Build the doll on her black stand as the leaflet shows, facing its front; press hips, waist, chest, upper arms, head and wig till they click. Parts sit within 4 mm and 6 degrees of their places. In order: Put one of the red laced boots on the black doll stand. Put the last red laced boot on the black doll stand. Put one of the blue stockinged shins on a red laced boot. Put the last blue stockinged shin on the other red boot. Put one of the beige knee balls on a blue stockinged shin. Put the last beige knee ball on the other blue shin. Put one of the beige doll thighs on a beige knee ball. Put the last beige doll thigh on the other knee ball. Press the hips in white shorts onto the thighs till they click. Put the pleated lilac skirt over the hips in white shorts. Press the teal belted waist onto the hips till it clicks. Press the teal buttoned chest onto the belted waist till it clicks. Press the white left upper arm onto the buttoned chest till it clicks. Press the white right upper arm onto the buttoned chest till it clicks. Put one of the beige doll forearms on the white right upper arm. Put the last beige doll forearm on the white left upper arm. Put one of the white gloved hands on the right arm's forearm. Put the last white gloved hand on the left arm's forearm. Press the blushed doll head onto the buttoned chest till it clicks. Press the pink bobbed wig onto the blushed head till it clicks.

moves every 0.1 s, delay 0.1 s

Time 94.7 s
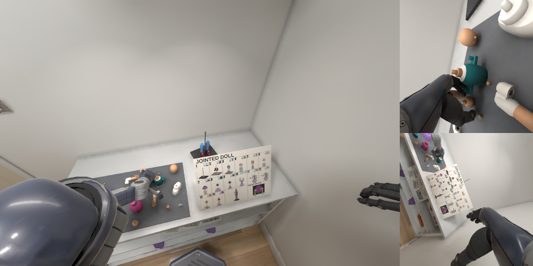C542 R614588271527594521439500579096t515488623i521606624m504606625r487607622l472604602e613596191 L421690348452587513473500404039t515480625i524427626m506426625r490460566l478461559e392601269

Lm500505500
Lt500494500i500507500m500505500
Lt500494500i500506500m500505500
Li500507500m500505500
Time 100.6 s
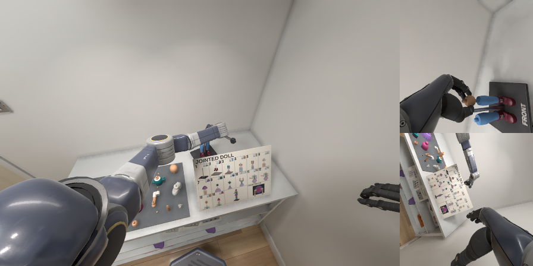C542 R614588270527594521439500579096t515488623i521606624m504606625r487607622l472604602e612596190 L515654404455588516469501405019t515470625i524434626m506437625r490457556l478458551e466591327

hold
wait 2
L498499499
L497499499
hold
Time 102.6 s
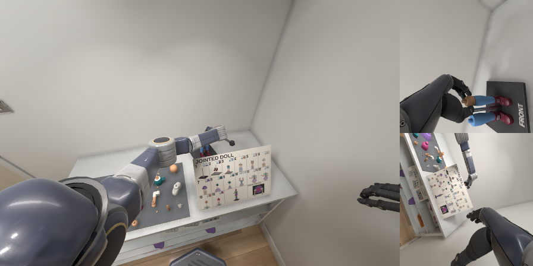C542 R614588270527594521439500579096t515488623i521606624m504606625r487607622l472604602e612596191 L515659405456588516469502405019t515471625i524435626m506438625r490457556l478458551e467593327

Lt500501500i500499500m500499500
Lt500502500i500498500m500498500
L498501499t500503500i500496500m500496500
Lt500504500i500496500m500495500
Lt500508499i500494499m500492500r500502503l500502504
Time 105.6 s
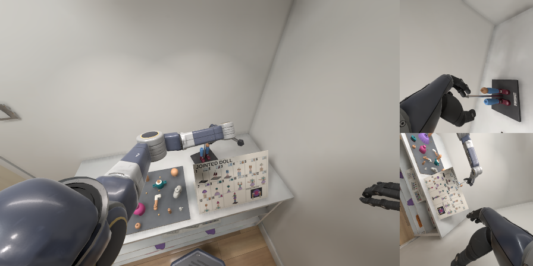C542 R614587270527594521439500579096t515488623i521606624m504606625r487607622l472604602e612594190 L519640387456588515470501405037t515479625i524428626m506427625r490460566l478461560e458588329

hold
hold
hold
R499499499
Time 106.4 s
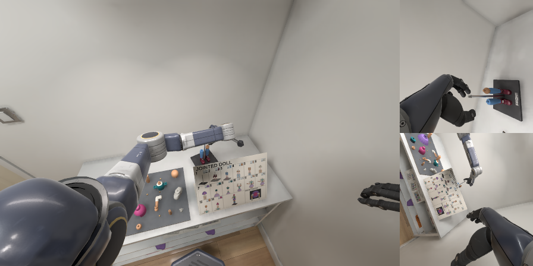C542 R614588270527594521439500579096t515488623i521606624m504606625r487607622l472604602e612596190 L518641387456588515470501405037t515479625i524428626m506427625r490460566l478461560e458589329

R498475499e503477502 L498475499e501479500
R498474499e503476502 L498474499e501478501
R498478499e502478501 L499478499e501479500
R499484500e499483500 L499484499e502482499
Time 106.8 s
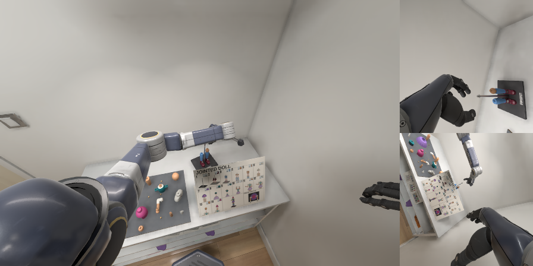C542 R614586270527594521439500579096t515488623i521606624m504606625r487607622l472604602e613594191 L519640387456588515470501405037t515479625i524428626m506427625r490460566l478461560e458588329

R499492500e497491500 L499492500e502488499
hold
hold
hold
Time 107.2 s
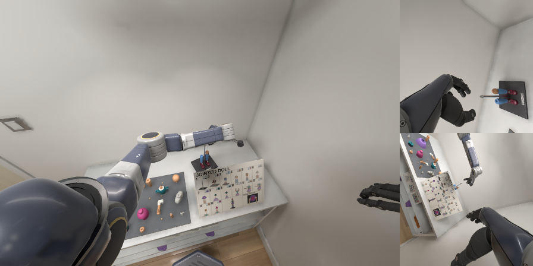C542 R614588270527594521439500579096t515488623i521606624m504606625r487607622l472604602e612596190 L519642387456588515470501405037t515479625i524428626m506427625r490460566l478461560e458589329

hold
L496496497500504498500t500501500i500498500m500499500
L492494494499508496500
L486495489498512495500m500499500
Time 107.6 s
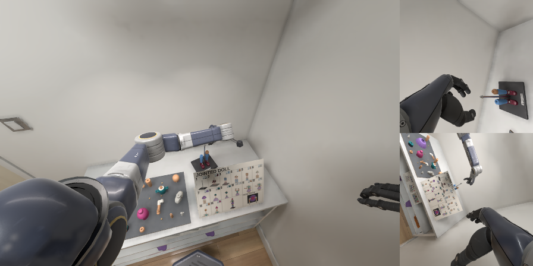C542 R614588270526594521439499579096t515488623i521606624m504606625r487607622l472604602e612596190 L517640386459590517464502407038t515480625i524426626m506427625r490460566l478461560e453590329

L480498484497514494500
L474503478496515493500
L471507474495516493500e447511479
L468509472495516493500e446509473
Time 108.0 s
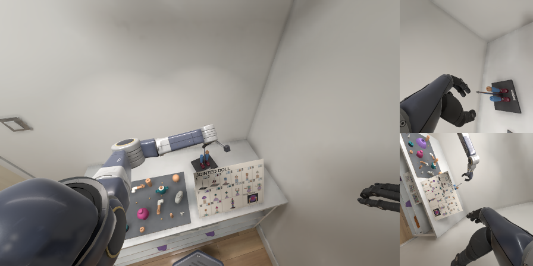C542 R614588270527594521439500579096t515488623i521606624m504606625r487607622l472604602e612596190 L508642378472594520444501417039t515480625i524426626m506426625r490460566l478461560e431594322

L466512470495516493500e447509467
L465515468494516494500e450507462
L464516467494516495500e454501460
L463518467493516495500e457494460
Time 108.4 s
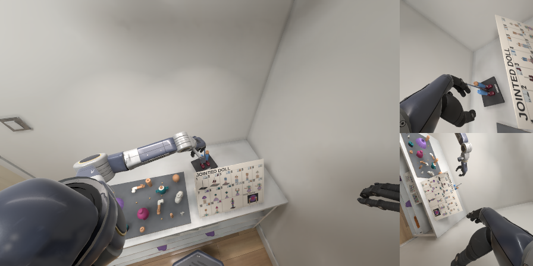C542 R614588270527594521439500579096t515488623i521606624m504606625r487607622l472604602e612596190 L493648364486597518425501434039t515480625i524426626m506426625r490460566l478461560e409597306

L462520467493516495500e461487463
L462520467493516495500
L463521467493516496500
L463522468492515497500
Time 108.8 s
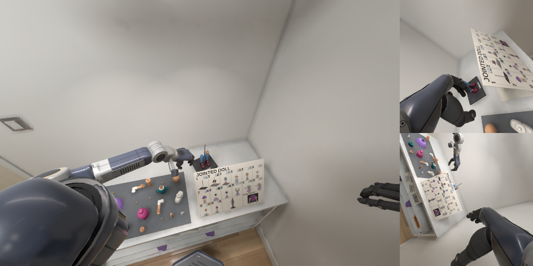C542 R614588270527594521439500579096t515488623i521606624m504606625r487607622l472604602e613596191 L478657350496599511411502454039t515480625i524426626m506426625r490460566l478461560e393590291

L462523469492515498500
L463524469492515498500
L464524469492515498500
L465524468492515498500
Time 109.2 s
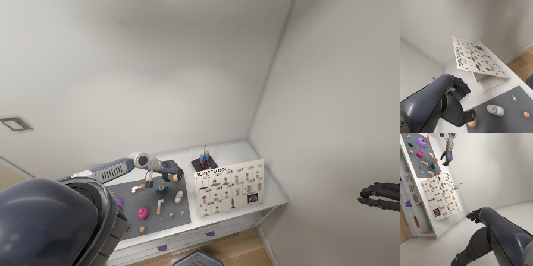C542 R614588270527594521439500579096t515488623i521606624m504606625r487607622l472604602e613596191 L462667336501600500403501475039t515480625i524426626m506426625r490460566l478461560e388590278

L465525468492515499500
L465526469492515500500
L466527470492516500500
L467528470492516500500e503505501
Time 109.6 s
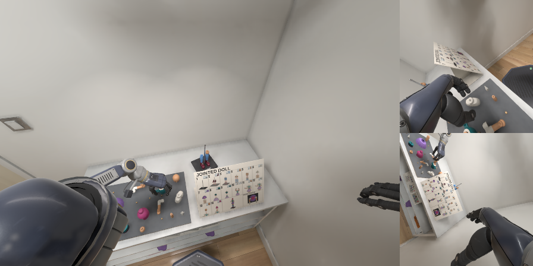C542 R614588271527594521439500579096t515488623i521606624m504606625r487607622l472604602e613596191 L447679322501599488400501498039t515480625i524426626m506426625r490460566l478461560e389594271

L467529470492516501500e503503506
L468530471492516501500e504504510
R499500498 L470531472492516502500e507509512
L473531475492516503500e510512515
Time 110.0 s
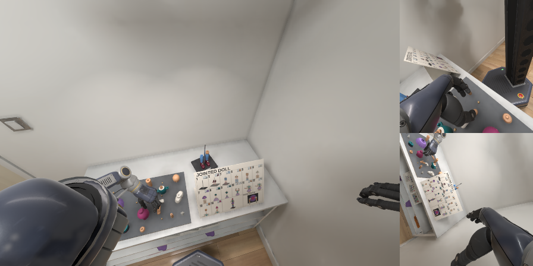C542 R614588271527594521439500579096t515488623i521606624m504606625r487607622l472604602e613596191 L433692309495597477402501522039t515480625i524426626m506426625r490460566l478461560e391597274

L476531477492516503500e512513519
L482530482493514503500e514513520
L488526488495512502500e516513519
L493521492496510502500
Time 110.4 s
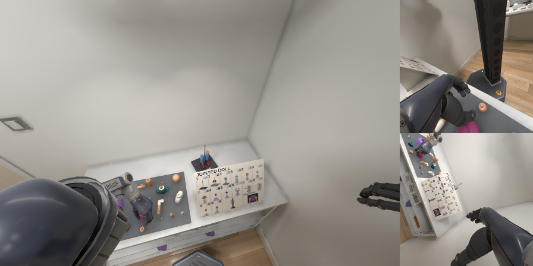C542 R614588270527594521439500579096t515488623i521606624m504606625r487607622l472604602e613596191 L424705301486594469409501542039t515480625i524426626m506426625r490460566l478461560e397603282

L496516496497507502500
L499508498
L500501499500501501500
hold
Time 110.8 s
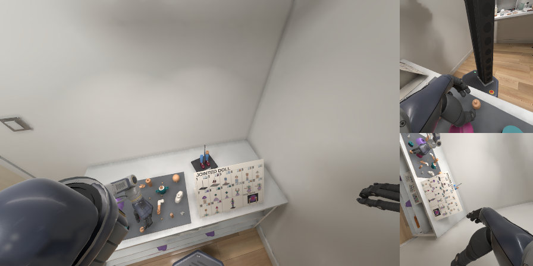C542 R614589270527594521439500579096t515488623i521606624m504606625r487607622l472604602e613596191 L423710300482593467412500548039t515480625i524426626m506426625r490460566l478461560e401606285

hold
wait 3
L500500500
L501501500
hold
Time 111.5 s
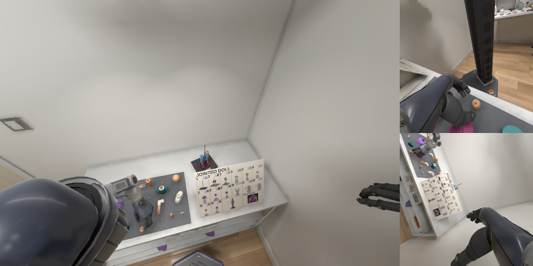C542 R614589270527594521439500579096t515488623i521606624m504606625r487607622l472604602e613596191 L423710300482593467412500548039t515480625i524426626m506426625r490460566l478461560e401606286

hold
hold
L498509495
L497518492
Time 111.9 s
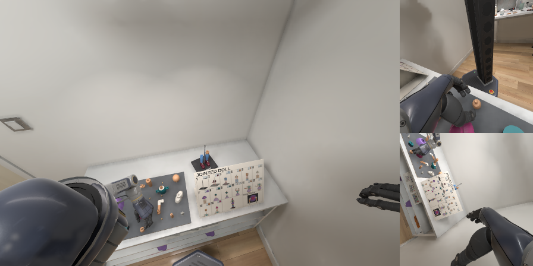C542 R614589270527594521439500579096t515488623i521606624m504606625r487607622l472604602e613596191 L423712300482593467412500548039t515480625i524426626m506426625r490460566l478461560e402607286

L497521491e513517495
L496520492
L497514494
L498507496
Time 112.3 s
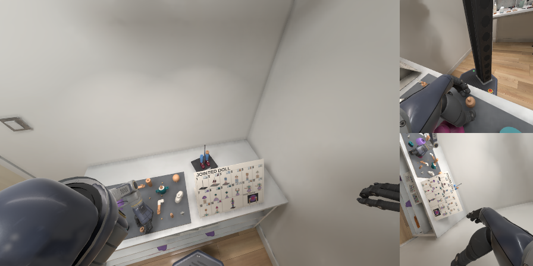C542 R614588270527594521439500579096t515488623i521606624m504606625r487607622l472604602e613596191 L422720297482593467412500548039t515480625i524426626m506426625r490460566l478461560e407613285

hold
hold
Lt500495500i500505500m500504500
Lt500494500i500506500m500505500
Lt500494500i500506500m500505500
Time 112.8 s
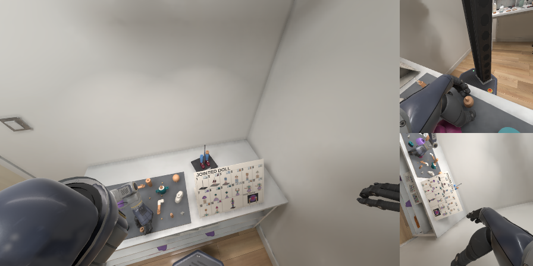C542 R614588270527594521439500579096t515488623i521606624m504606625r487607622l472604602e613596191 L421720296482593467412500548035t515478625i524428626m506428625r490460566l478461560e408614285

Lt500495500i500506500m500505500
Lt500495500i500506500m500505500
Lt500495500i500507500m500505500
Lt499500500i500507500m500505500
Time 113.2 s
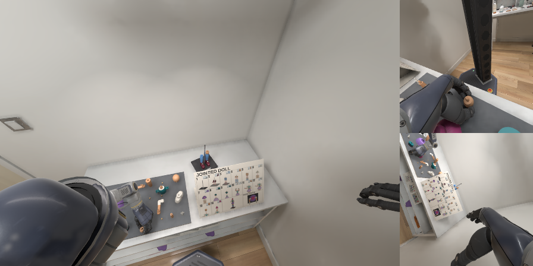C542 R614588270527594521439500579096t515488623i521606624m504606625r487607622l472604602e613596191 L421720296482593467412500548022t515472625i524435626m506434625r490460566l478461560e408614285

Lt500496499i499503499m500501499
Lt501490497i499504498m500503498r500500498l501500498
Lt502483495i498505498m500504498r500500497
Li499506498m500505498l501500497
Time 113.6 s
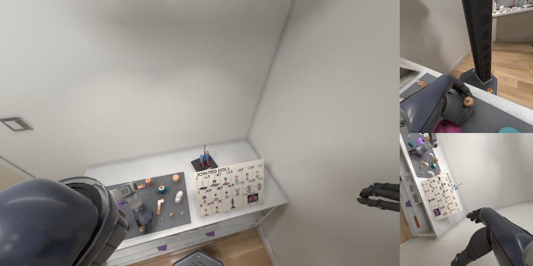C542 R614588270527594521439500579096t515488623i521606624m504606625r487607622l472604602e613596191 L421720296482593467412500548020t515472624i524437626m506435625r490460565l479461559e408614285

L500495500t501485496i499508498m500507498r500500497
L500489500r500500497l501500498
L499483499l500500498
L500481498r500500497l500500498
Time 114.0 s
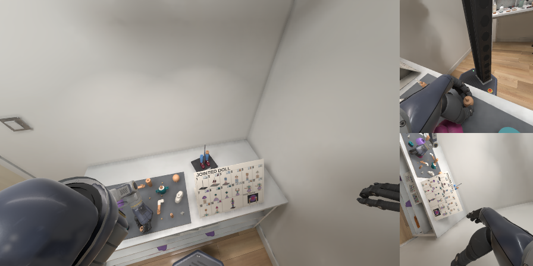C542 R614588270527594521439500579096t515488623i521606624m504606625r487607622l472604602e613596191 L421717297482593467412500548019t515470624i525437626m507435625r490460561l479461556e404611282

L500488499
L500496499t502486496r500499497l500499498
hold
hold
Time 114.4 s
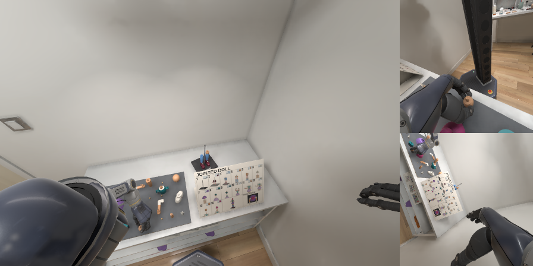C542 R614588270527594521439500579096t515488623i521606624m504606625r487607622l472604602e613596191 L422713297482593467412500548019t515470624i525437626m507435625r490460558l479460553e402609281

L507495509r500499498l500499498
L514491518500499499500
L517490522500494500500e503497513
L518490523500488500500i498508497r499498499e502497509
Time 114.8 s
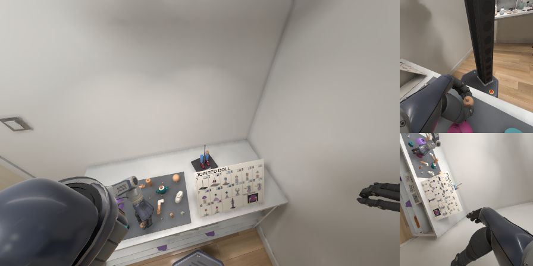C542 R614588270527594521439500579096t515488623i521606624m504606625r487607622l472604602e613596191 L426710302483593467411501546019t515470624i525437626m507435625r490459556l478459551e403609285

L517491522500483500500e501499503
L515492521500481500500
L515492521501481500500
L516492520501481500500
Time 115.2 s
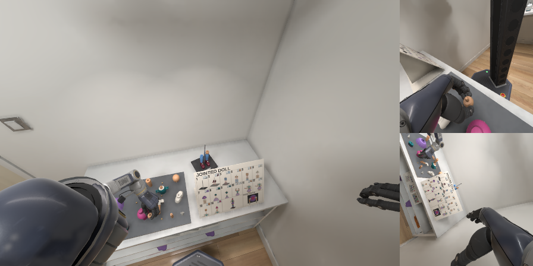C542 R614588270527594521439500579096t515488623i521606624m504606625r487607622l472604602e613596191 L434707312492593463403500522019t515470624i524437625m507435625r490457556l478459551e403609285

L516493520500481500500
L516493521500481500500
L515493521501481500500e498500497
L515493520501482500500
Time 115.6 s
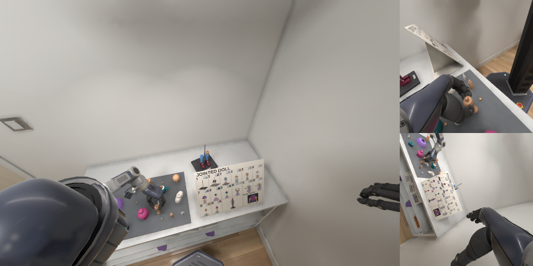C542 R614588270527594521439500579096t515488623i521606624m504606625r487607622l472604602e613596191 L441703321502593462400500493019t515470624i524437625m507435625r490457556l478459551e403609284

L515492520500482500500
L516492520500481500500
L516493520501481500500
L515493519501481500500
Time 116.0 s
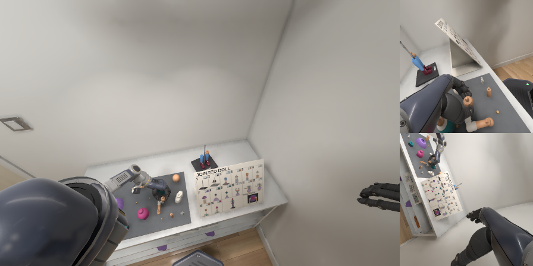C542 R614588270527594521439500579096t515488623i521606624m504606625r487607622l472604602e613596191 L449700331513593464406499465019t515470624i524437625m507435625r490457556l478459551e403610281

L515493520500481500500t503486496m499507497e499500495
L516493520500481500500e499499497
L515493520501481500500e499500497
L515493519501481500500
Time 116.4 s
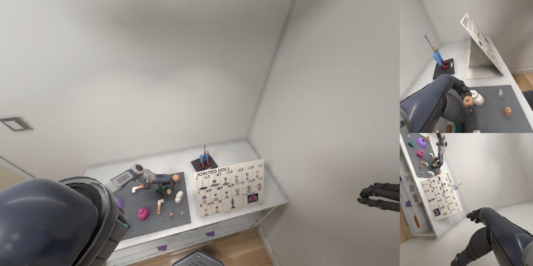C542 R614588270527594521439500579096t515488623i521606624m504606625r487607622l472604602e613596191 L457697340522593470421499439019t516471624i524437625m506436625r490457556l478459551e402611280

L516493519500481500500
L516493519500481500500
L516493520501481500500
L515494520501481500500e497491514
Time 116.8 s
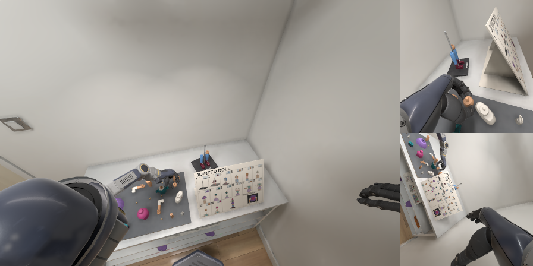C542 R614588270527594521439500579096t515488623i521606624m504606625r487607622l472604602e613596191 L464695349530593477442499419019t516471624i524437625m506436625r490457556l478459551e402610281

L514494518500482500500e496484522
L514494517500483500500e497479530
L513494516500484500500e500481529
L512495513500487500500e504496514
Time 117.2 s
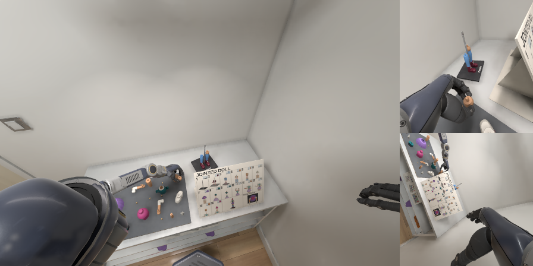C542 R614588270527594521439500579096t515488623i521606624m504606625r487607622l472604602e613596191 L471692358534593486465499406019t516471624i524437625m506436625r490457556l478459551e401602292

L512495511500488499500e510518491
L513495513500486499500t500486496e520539473
L513494517501483500500e532547470
L514494519501481501500
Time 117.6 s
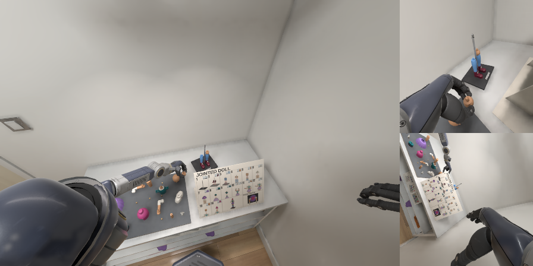C542 R614588270527594521439500579096t515488623i521606624m504606625r487607622l472604602e613596190 L477690364538592493485499401019t516471624i524437625m506436625r490457556l478459551e410616284

L515494520500481501500
L516495520500481501500
L515495520500480501500
L515495519500480500500
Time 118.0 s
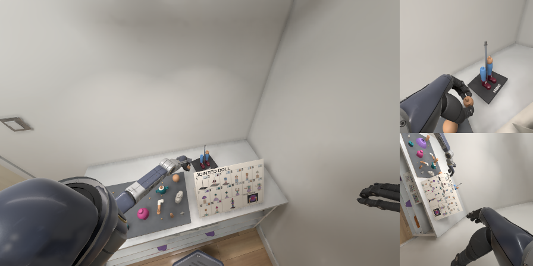C542 R614588270527594521439500579096t515488623i521606624m504606625r487607622l472604602e612596191 L484687374537593504514499401019t515471624i524437625m506436625r490457556l478459551e427627281

L516495519500481500500e525503519
L516495519500481501500e522497526
L517495520501481501500e523494530
L517495520501481500500e524491532
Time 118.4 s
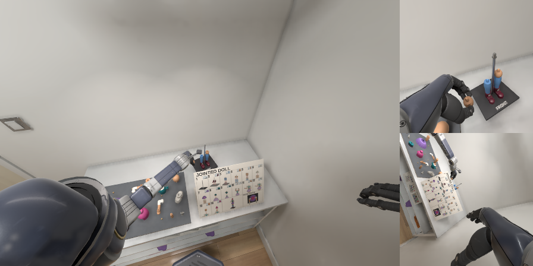C542 R614588270527594521439500579096t515488623i521606624m504606625r487607622l472604602e612596191 L491685383534593514542498409019t515471624i524437625m506436625r490457556l478459551e437627292

L517495520500481500500
L517495520500483500500
L518496521501488500500
L516498519501493500500
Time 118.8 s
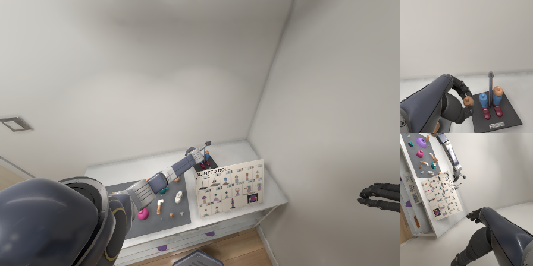C542 R614588270527594521439500579096t515488623i521606624m504606625r487607622l472604602e612596190 L499684393529593523564499423019t515471624i524437625m506436625r490457556l478459551e450621305

L513501516
L508501511
L503500504500500499500
hold
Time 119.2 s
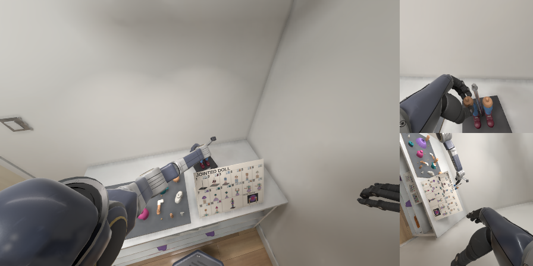C542 R614588270527594521439500579096t515488623i521606624m504606625r487607622l472604602e612596190 L505684399528593524567499426019t515471624i524437625m506436625r490457556l478459551e456617310

L498499499
hold
hold
hold
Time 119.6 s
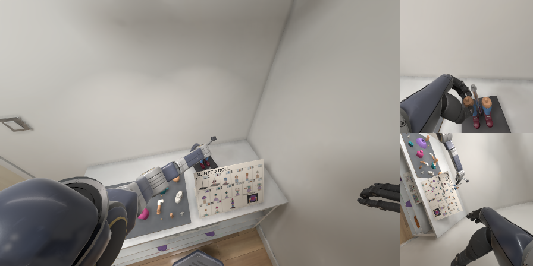C542 R614588270527594521439500579096t515488623i521606624m504606625r487607622l472604602e612596190 L505684399528593524567499426019t515471624i524437625m506436625r490457556l478459551e456617310

hold
hold
L498499499
L497500499
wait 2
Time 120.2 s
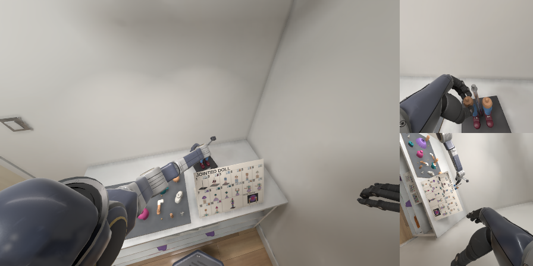C542 R614588270527594521439500579096t515488623i521606624m504606625r487607622l472604602e612596190 L504684399528593524567499426019t515471624i524437625m506436625r490457556l478459551e456617310

L499499499
hold
L499502499
L500505499501500500500
L500506500
L499508499
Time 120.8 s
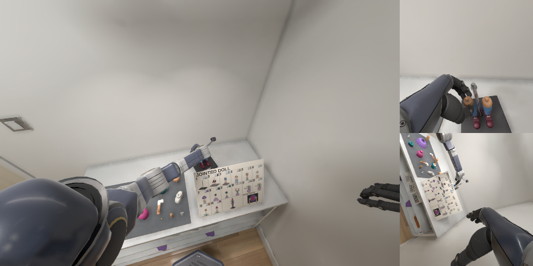C542 R614588270527594521439500579096t515488623i521606624m504606625r487607622l472604602e612596190 L504686399528593525567499426019t515471624i524437625m506436625r490457556l478459551e457617310

L499508499
L499507499
hold
hold
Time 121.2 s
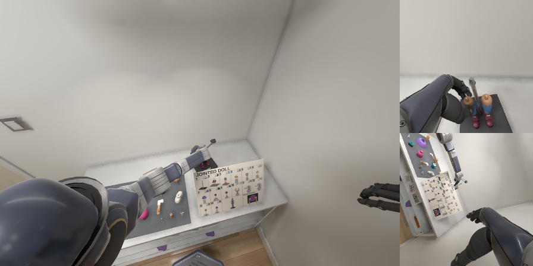C542 R614588270527594521439500579096t515488623i521606624m504606625r487607622l472604602e612596190 L504689399528593525567499426019t515471624i524437625m506436625r490457556l478459551e459617310

L498501499
hold
Lt501489497i499506498m500505498
Lt500496499i500502499m500502499
Lt500501500i500499500m500499500
Lt500502500i500498500m500498500
Lt500503500i500497500m500496500
Lt500504500i500496500m500495500
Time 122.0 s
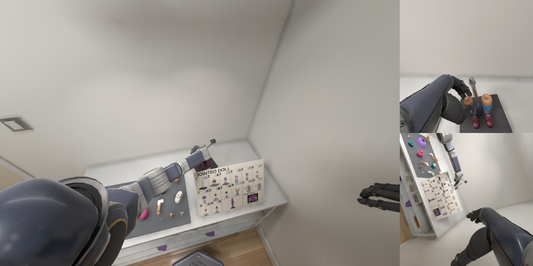C542 R614588270527594521439500579096t515488623i521606624m504606625r487607622l472604602e612596190 L504689399528593525567499426023t515473624i524436625m506434625r490457556l478459551e459617310

Lt500506500i500492500m500494500r500502504l500501502
Lr500501503l501502505
Li499496500r500502507l500501504
Lt500501500m500499501r500500504
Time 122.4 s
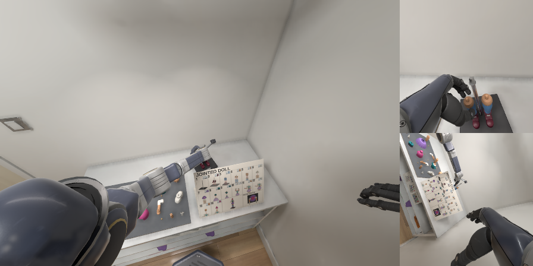C542 R614588270527594521439500579096t515488623i521606624m504606625r487607622l472604602e612596190 L504690399528593525567499426036t515479624i524428625m506428625r490458559l478460554e459617310

L498498499r500500504l500500502
L490492496r500500502
L480488491r500500502l501500502
L467490484r500500502e466513481
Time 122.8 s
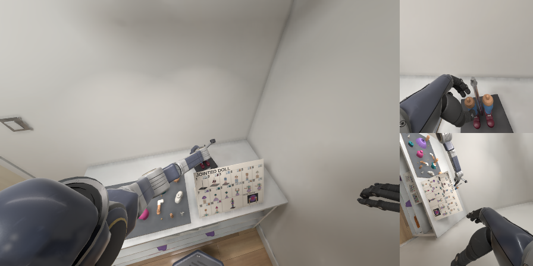C542 R614588270527594521439500579096t515488623i521606624m504606625r487607622l472604602e612596190 L501687398528593525567500426037t515479624i523428625m506427626r490459564l478460557e453620307

L457494480t500503500i500496500m500496500l501500502
L452499478r500501501
L451502477t500503500r500501501
L451504477499500501500l500501501
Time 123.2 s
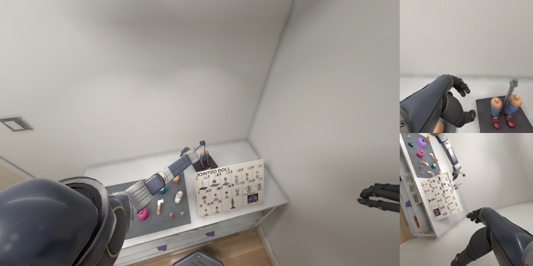C542 R614588270527594521439500579096t515488623i521606624m504606625r487607622l472604602e612596190 L483686390528593525567499426042t515482624i524424625m506424626r490459566l479460559e439627291

L452505477498500502500e486512462
L452506478498500503500e490509465
L452507478497500504500
L451507478495500504500
